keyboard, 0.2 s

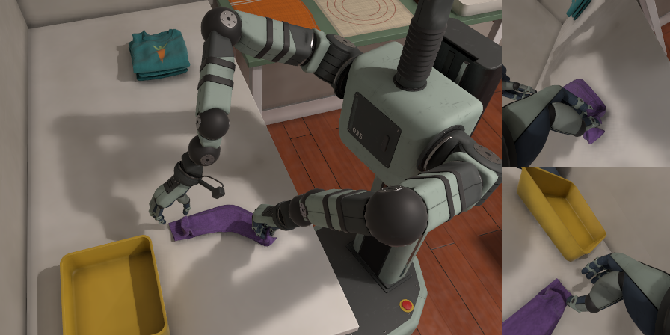R -186 920 626, 0 100 0, -91 0 -41, 44, tips 12 11 105, 17 67 105, 4 68 105, -11 68 103. L 41 981 625, 0 100 -1, 82 0 -57, 0, tips 12 -29 105, 18 -42 105, 3 -42 104, -11 -39 102. Base. Camera 1001, 0 76 64, 100 0 0

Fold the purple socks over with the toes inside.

L> a2 r9 w2 k2 l3 x1
